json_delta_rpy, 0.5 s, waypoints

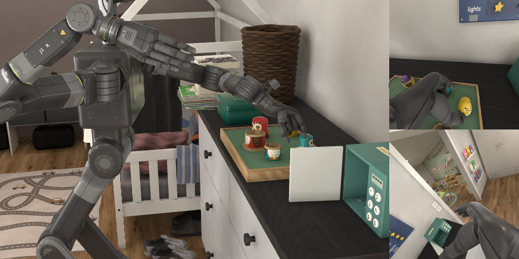R 265 -482 490, 79 48 -38, 48 -87 -9, 96, tips 15 -12 123, 21 106 124, 4 106 125, -13 107 122, -28 104 102. L 594 -34 116, 34 -41 -85, -77 -64 0, 42, tips 16 -7 125, 15 -86 126, 6 -44 74, -10 -40 66, -22 -39 59. Camera 386 -1653 675, -7 95 -31, 100 7 -3

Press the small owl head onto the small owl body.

{"right": {"position": {"x": -0.2, "y": 2.1, "z": 0.7}, "rotation": {"roll": -0.1, "pitch": -0.1, "yaw": 0.0}}, "left": {"position": {"x": 1.1, "y": -3.6, "z": -5.9}, "rotation": {"roll": 0.1, "pitch": 0.0, "yaw": 2.0}, "thumb": {"thumb_x": -0.1, "thumb_y": -0.1, "thumb_z": 0.0}, "index": {"index_x": 0.0, "index_y": -0.6, "index_z": 0.0}, "middle": {"middle_x": 0.2, "middle_y": 0.4, "middle_z": -0.7}, "little": {"little_x": 0.2, "little_y": 0.0, "little_z": 0.1}}}
